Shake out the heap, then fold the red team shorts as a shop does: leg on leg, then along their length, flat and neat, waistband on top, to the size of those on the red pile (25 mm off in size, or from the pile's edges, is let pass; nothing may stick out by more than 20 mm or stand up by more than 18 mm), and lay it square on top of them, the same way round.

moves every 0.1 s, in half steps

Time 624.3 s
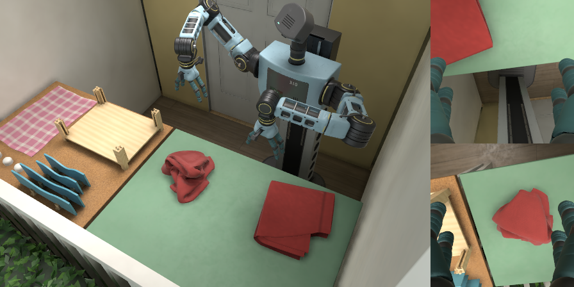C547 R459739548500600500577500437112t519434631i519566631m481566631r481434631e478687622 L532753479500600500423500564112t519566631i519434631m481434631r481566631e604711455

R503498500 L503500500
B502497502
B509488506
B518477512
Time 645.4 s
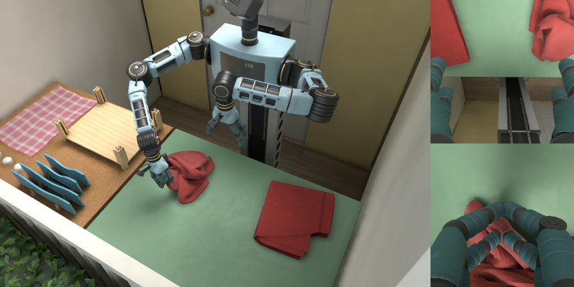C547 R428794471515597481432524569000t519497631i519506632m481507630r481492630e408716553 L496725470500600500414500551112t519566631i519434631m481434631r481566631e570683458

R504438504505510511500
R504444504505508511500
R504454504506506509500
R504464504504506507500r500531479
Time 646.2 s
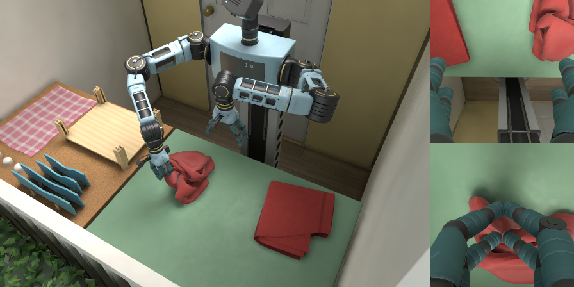C547 R429783471506599484435516574000t519497631i519506632m481507630r481492630e407709552 L496725470500600500414500551112t519566631i519434631m481434631r481566631e570683458

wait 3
R503490503500502500500
R503482506499504501500
R506468509497508500500
R505458511496512501500
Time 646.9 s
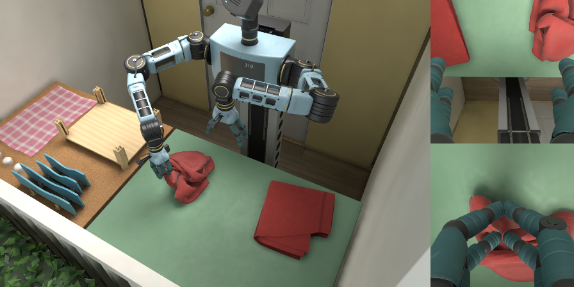C547 R429781472506598484436516575000t519497631i519506632m481507630r481492630e407709553 L496725470500600500414500551112t519566631i519434631m481434631r481566631e570683458

R508448514494516500500
R510440519494518500500e490468521 Le497500500
R511430520494520500500
R512424521494522500500
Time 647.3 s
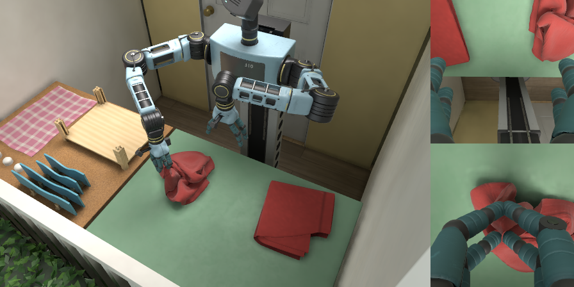C547 R430772474504598480443519580000t519497631i519506632m481507630r481492630e405704557 L496725470500600500414500551112t519566631i519434631m481434631r481566631e570683458

R512420521494522500500
R512420521494524500500
R511420523494524500500
R511418523494524500500
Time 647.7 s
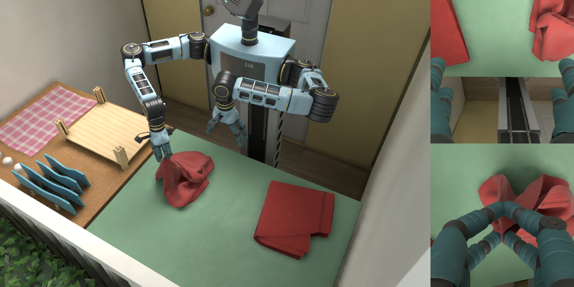C547 R432760477501597476454522586000t519497631i519506632m481507630r481492630e404699561 L496725471500600500414500551112t519566631i519434631m481434631r481566631e570683458

R511418523493524501500
R512418521493524501500
R514420523493522501500
R514420523496522501500
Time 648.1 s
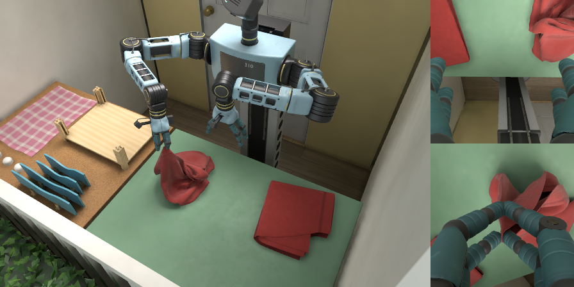C547 R433748480497596472465525590000t519497631i519506632m481507630r481492630e403695565 L496725471500600500414500551112t519566631i519434631m481434631r481566631e570683458

R512418521494524500500
R512420521494524500500
R512422521494524500500e504466513
R512426521496520501500r500531479
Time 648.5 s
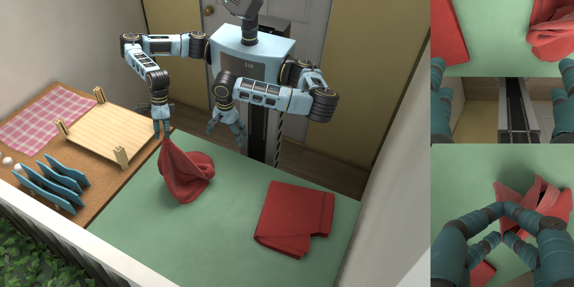C547 R435735483493595470477528593000t519497631i519506632m481507630r481492630e403691567 L496725470500600500414500551112t519566631i519434631m481434631r481566631e570683458

R511434517496518501500
R510442516496516501500
R508454511497514500500
R507464510497510500500
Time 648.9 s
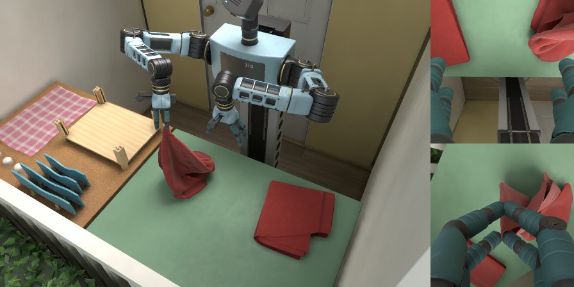C547 R436726486490594468485530594000t519497631i519506632m481507630r481492630e404686568 L496725471500600500414500551112t519566631i519434631m481434631r481566631e570683458

R504476507
hold
R503492503500502500500
R503496503
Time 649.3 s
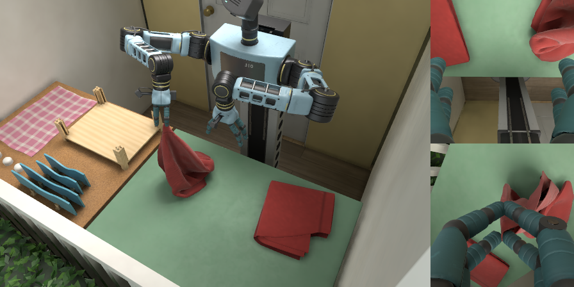C547 R436723486489594468488531594000t519497631i519506632m481507630r481492630e404685569 L496725471500600500414500551112t519566631i519434631m481434631r481566631e570683458

hold
hold
hold
hold
hold
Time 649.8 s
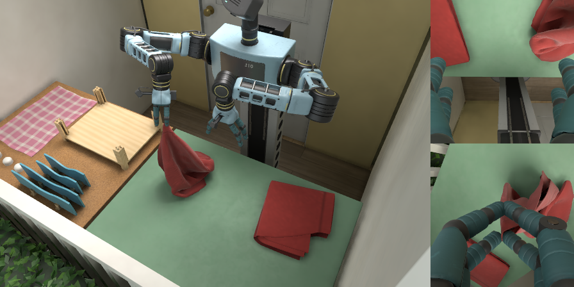C547 R436723486489594468488531594000t519497631i519506632m481507630r481492630e404685569 L496725471500600500414500551112t519566631i519434631m481434631r481566631e570683458

hold
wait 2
R503488503497500500500
R504478504494502500500
R507464507492504500500
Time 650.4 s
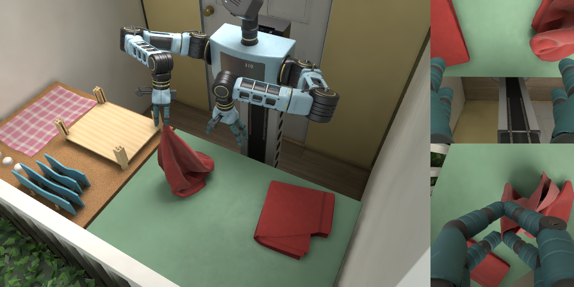C547 R436722486489594467488531594000t519497631i519506632m481507630r481492630e404685569 L496725470500600500414500551112t519566631i519434631m481434631r481566631e570683458

R510454510489506500500
R511440511486506497500
R513430513483506497500
R513420513480508497500
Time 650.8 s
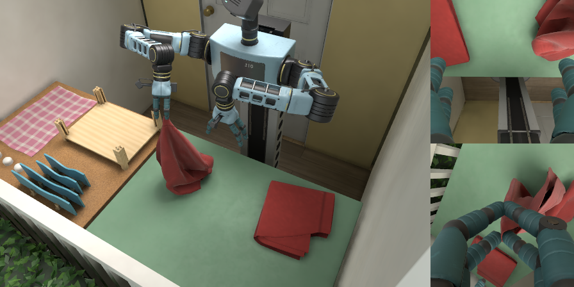C547 R438714488489592461491538592000t519497631i519506632m481507630r481492630e404683571 L496725471500600500414500551112t519566631i519434631m481434631r481566631e570683458

R515412513479508498500
R517408514477510497500e508472520
R518404516477510497500
R518402516477510497500
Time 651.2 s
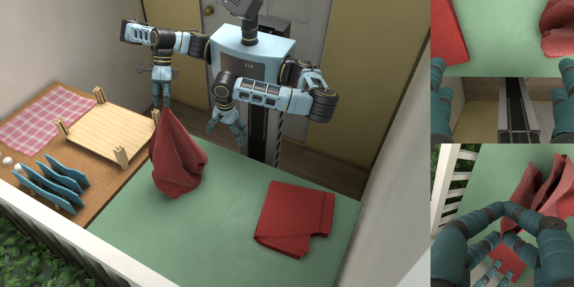C547 R440700489488587451496549587000t519497631i519506632m481507630r481492630e405679574 L496725470500600500414500551112t519566631i519434631m481434631r481566631e570683458

R518402516477508497500
R518404516476508498500
R517404514476510498500
R517404514475510497500
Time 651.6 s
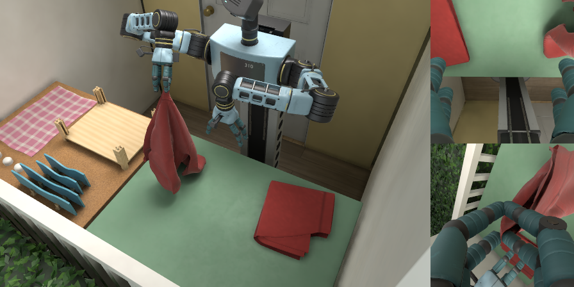C547 R442685491486580442501559581000t519497631i519506632m481507630r481492630e407675576 L496725470500600500414500551112t519566631i519434631m481434631r481566631e570683458

R518404516476510495500
R517404517477510497500
R517404517477510497500e517468509
R518404516476508498500
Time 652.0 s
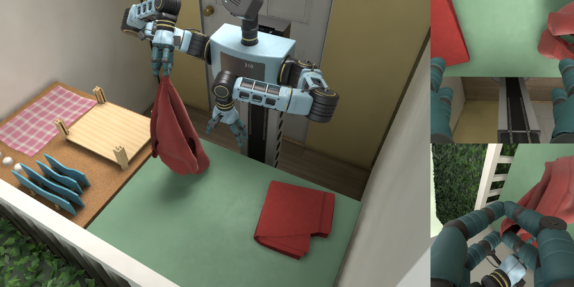C547 R444670493484573433507568573000t519497631i519506632m481507630r481492630e409671577 L496725471500600500414500551112t519566631i519434631m481434631r481566631e570683458

R518406516476508498500
R517410514476508498500
R515416513477508497500
R514426512480508497500
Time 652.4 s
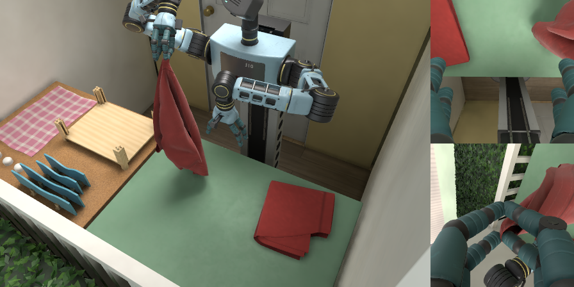C547 R446656495482564425511577563000t519497631i519506632m481507630r481492630e412666578 L496725471500600500414500551112t519566631i519434631m481434631r481566631e570683458

R513436510483506497500
R510448510487506498500
R508458509490504498500
R507472507
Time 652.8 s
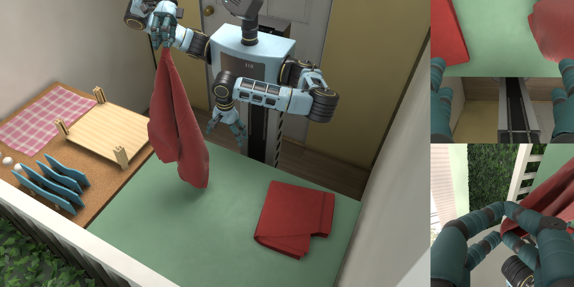C547 R447647496480559421514581557000t519497631i519506632m481507630r481492630e414663578 L496725471500600500414500551112t519566631i519434631m481434631r481566631e570683458

hold
hold
hold
hold
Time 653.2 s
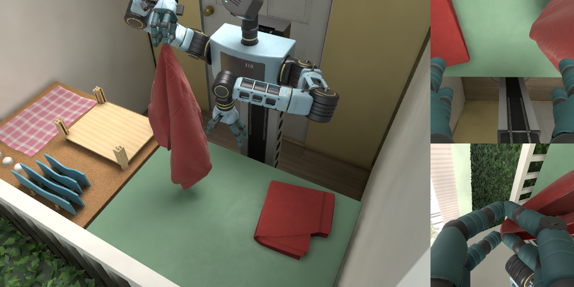C547 R448646496480558421514582556000t519497631i519506632m481507630r481492630e415663578 L496725470500600500414500551112t519566631i519434631m481434631r481566631e570683458

hold
hold
hold
hold
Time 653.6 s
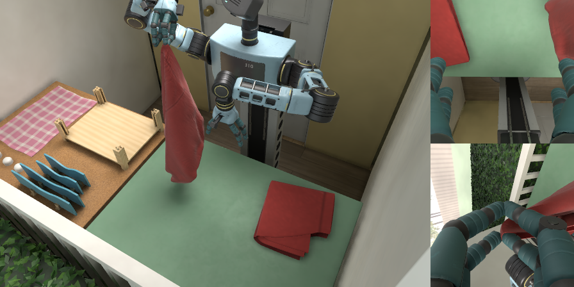C547 R448646496480558421514582556000t519497631i519506632m481507630r481492630e415663578 L496725470500600500414500551112t519566631i519434631m481434631r481566631e570683458

hold
hold
hold
hold
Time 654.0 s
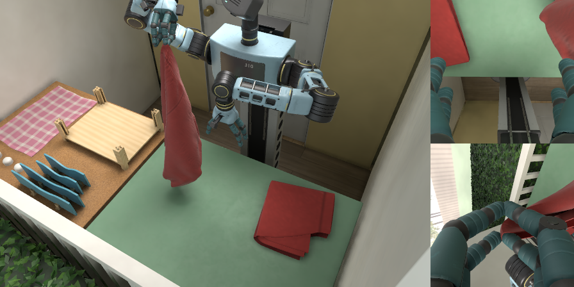C547 R448646496480558421514582556000t519497631i519506632m481507630r481492630e415663578 L496725470500600500414500551112t519566631i519434631m481434631r481566631e570683458

hold
hold
hold
hold
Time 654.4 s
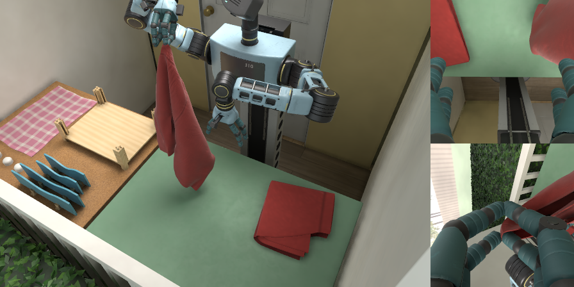C547 R448646496480558421514582556000t519497631i519506632m481507630r481492630e415663578 L496725470500600500414500551112t519566631i519434631m481434631r481566631e570683458

hold
hold
hold
hold
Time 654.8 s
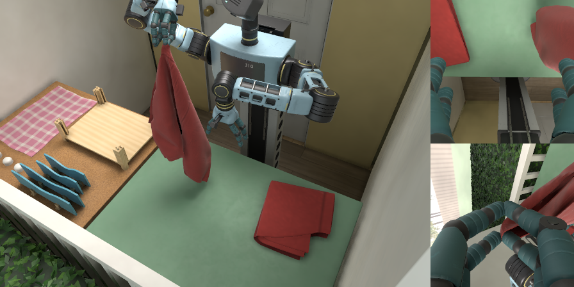C547 R448646496480558421514582556000t519497631i519506632m481507630r481492630e415663578 L496725470500600500414500551112t519566631i519434631m481434631r481566631e570683458

hold
hold
hold
hold
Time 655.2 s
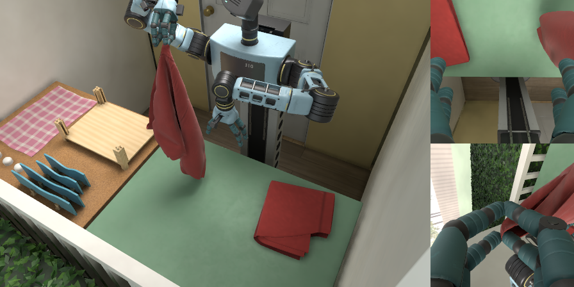C547 R448646496480558421514582556000t519497631i519506632m481507630r481492630e415663578 L496725470500600500414500551112t519566631i519434631m481434631r481566631e570683458

hold
hold
hold
hold
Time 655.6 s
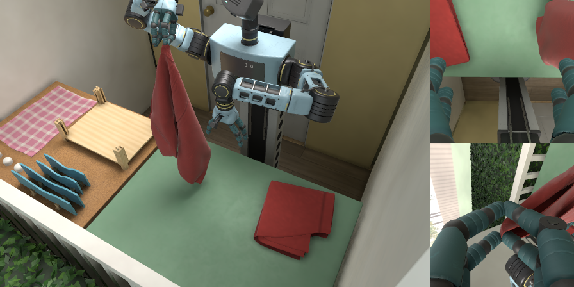C547 R448646496480558421514582556000t519497631i519506632m481507630r481492630e415663578 L496725470500600500414500551112t519566631i519434631m481434631r481566631e570683458

hold
hold
hold
hold
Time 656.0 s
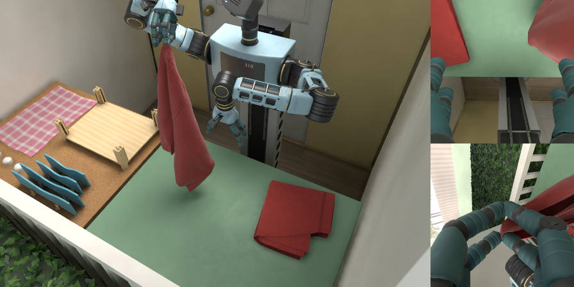C547 R448646496480558421514582556000t519497631i519506632m481507630r481492630e415663578 L496725470500600500414500551112t519566631i519434631m481434631r481566631e570683458

hold
hold
hold
hold
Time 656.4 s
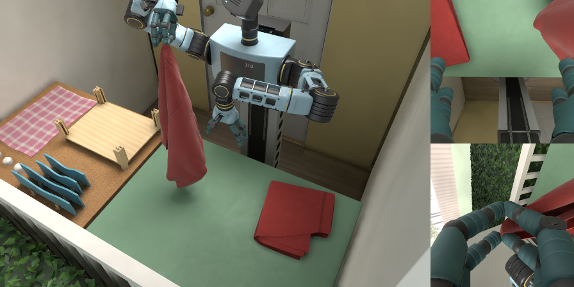C547 R448646496480558421514582556000t519497631i519506632m481507630r481492630e415663578 L496725470500600500414500551112t519566631i519434631m481434631r481566631e570683458

hold
hold
hold
hold
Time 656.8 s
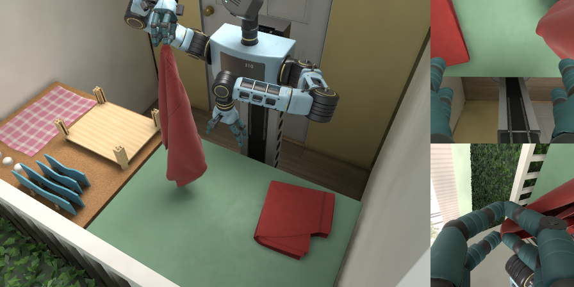C547 R448646496480558421514582556000t519497631i519506632m481507630r481492630e415663578 L496725470500600500414500551112t519566631i519434631m481434631r481566631e570683458

hold
hold
hold
hold
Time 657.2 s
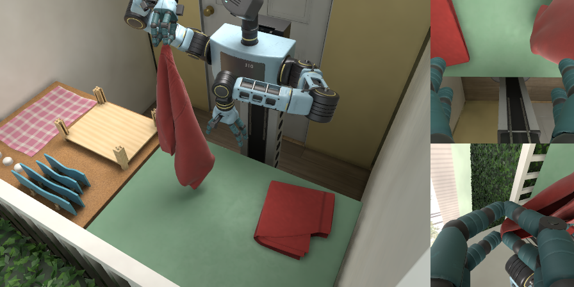C547 R448646496480558421514582556000t519497631i519506632m481507630r481492630e415663578 L496725470500600500414500551112t519566631i519434631m481434631r481566631e570683458

hold
hold
hold
hold
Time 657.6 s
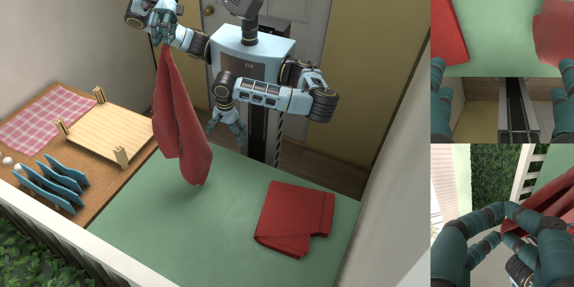C547 R448646496480558421514582556000t519497631i519506632m481507630r481492630e415663578 L496725470500600500414500551112t519566631i519434631m481434631r481566631e570683458

hold
hold
hold
hold
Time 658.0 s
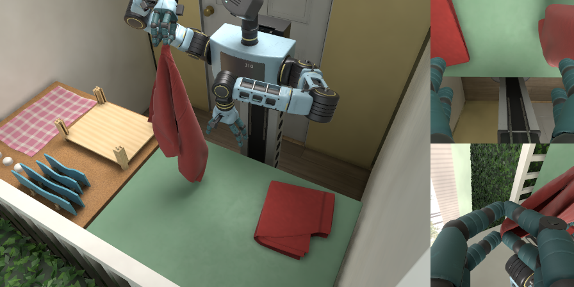C547 R448646496480558421514582556000t519497631i519506632m481507630r481492630e415663578 L496725470500600500414500551112t519566631i519434631m481434631r481566631e570683458

hold
hold
hold
hold
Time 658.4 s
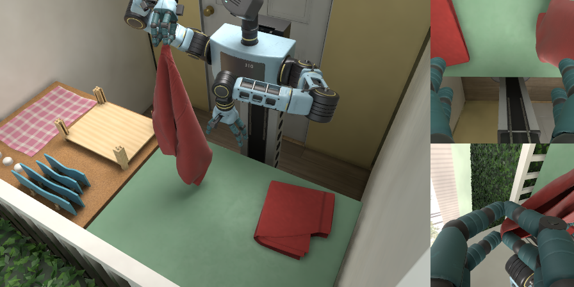C547 R448646496480558421514582556000t519497631i519506632m481507630r481492630e415663578 L496725470500600500414500551112t519566631i519434631m481434631r481566631e570683458

hold
hold
hold
hold
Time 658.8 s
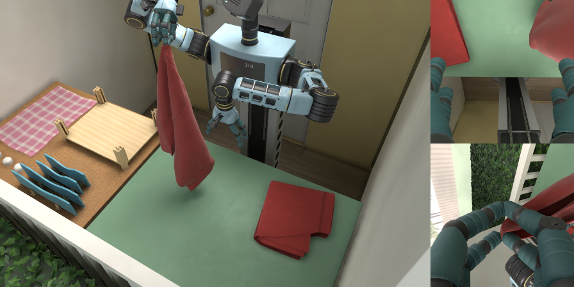C547 R448646496480558421514582556000t519497631i519506632m481507630r481492630e415663578 L496725470500600500414500551112t519566631i519434631m481434631r481566631e570683458

hold
hold
hold
hold
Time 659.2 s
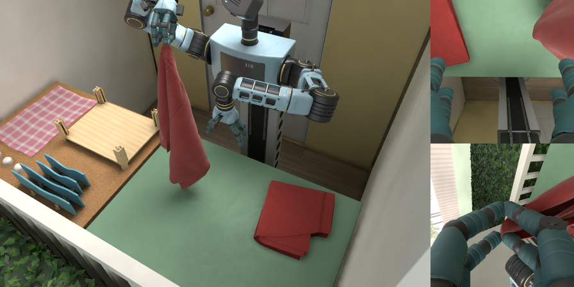C547 R448646496480558421514582556000t519497631i519506632m481507630r481492630e415663578 L496725470500600500414500551112t519566631i519434631m481434631r481566631e570683458

hold
hold
hold
hold
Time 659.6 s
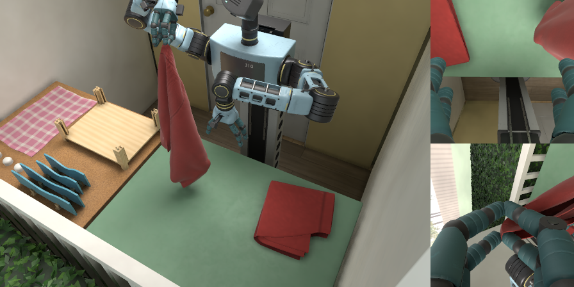C547 R448646496480558421514582556000t519497631i519506632m481507630r481492630e415663578 L496725470500600500414500551112t519566631i519434631m481434631r481566631e570683458

hold
hold
hold
hold
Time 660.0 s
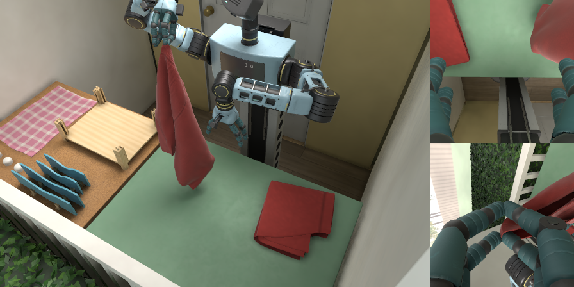C547 R448646496480558421514582556000t519497631i519506632m481507630r481492630e415663578 L496725470500600500414500551112t519566631i519434631m481434631r481566631e570683458

hold
hold
hold
hold
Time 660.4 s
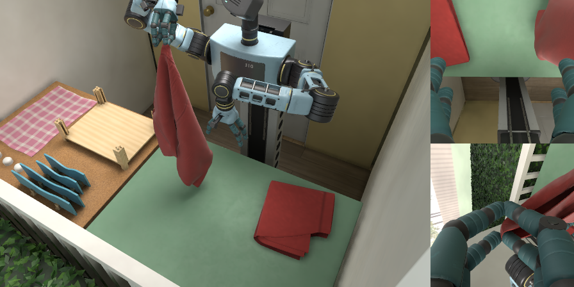C547 R448646496480558421514582556000t519497631i519506632m481507630r481492630e415663578 L496725470500600500414500551112t519566631i519434631m481434631r481566631e570683458

hold
hold
hold
hold
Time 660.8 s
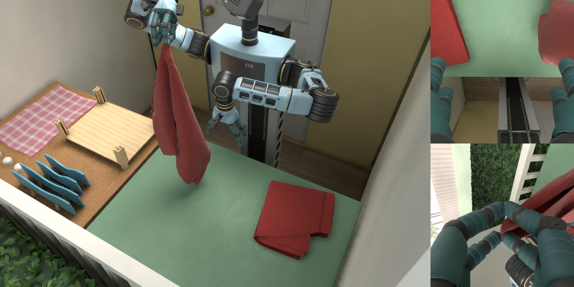C547 R448646496480558421514582556000t519497631i519506632m481507630r481492630e415663578 L496725470500600500414500551112t519566631i519434631m481434631r481566631e570683458

hold
hold
hold
hold
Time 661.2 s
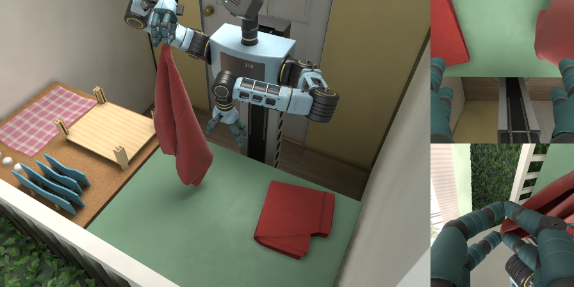C547 R448646496480558421514582556000t519497631i519506632m481507630r481492630e415663578 L496725470500600500414500551112t519566631i519434631m481434631r481566631e570683458

hold
hold
hold
hold
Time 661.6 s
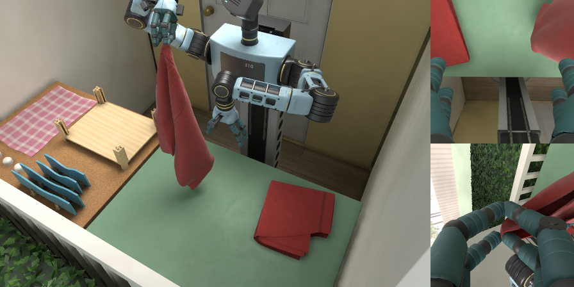C547 R448646496480558421514582556000t519497631i519506632m481507630r481492630e415663578 L496725470500600500414500551112t519566631i519434631m481434631r481566631e570683458

hold
hold
hold
hold
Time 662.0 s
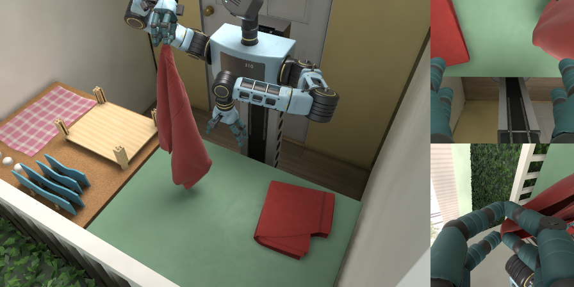C547 R448646496480558421514582556000t519497631i519506632m481507630r481492630e415663578 L496725470500600500414500551112t519566631i519434631m481434631r481566631e570683458

hold
hold
hold
hold
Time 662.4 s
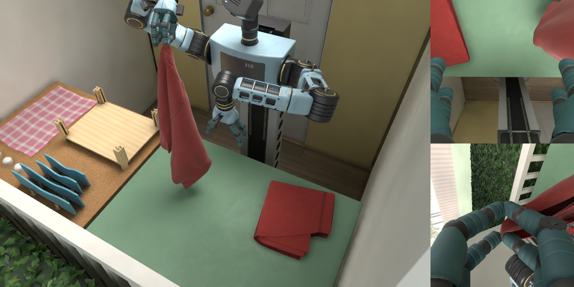C547 R448646496480558421514582556000t519497631i519506632m481507630r481492630e415663578 L496725470500600500414500551112t519566631i519434631m481434631r481566631e570683458

hold
hold
hold
hold
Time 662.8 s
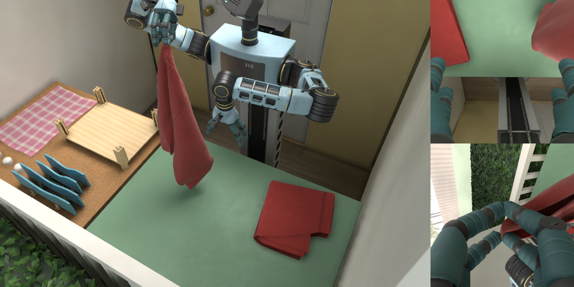C547 R448646496480558421514582556000t519497631i519506632m481507630r481492630e415663578 L496725470500600500414500551112t519566631i519434631m481434631r481566631e570683458

hold
hold
hold
hold
